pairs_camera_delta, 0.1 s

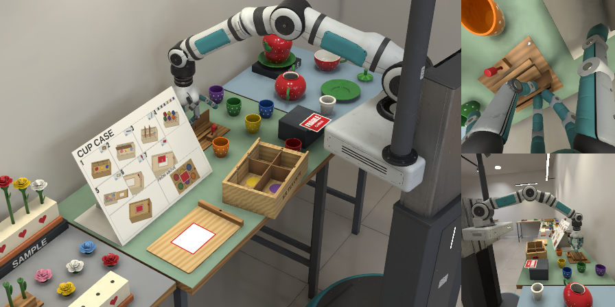R -148 -104 2452, 1 81 59, -81 -34 47, 12, tips 0 -14 147, 107 -35 135, 8 11 147, -9 11 146, -113 -37 129. Base. Camera 1435, -1 -81 -59

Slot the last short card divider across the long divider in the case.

position x=+0 y=+9 z=+8 rotation rx=+0.0 ry=-0.1 rz=+0.1 thumb thumb_x=+0 thumb_y=+0 thumb_z=+0 index index_x=+3 index_y=-1 index_z=-3 middle middle_x=+0 middle_y=+1 middle_z=+0 ring ring_x=+0 ring_y=+0 ring_z=+0 little little_x=+1 little_y=+0 little_z=+0 | base forward=+0 left=+0 turn_left=+0.0
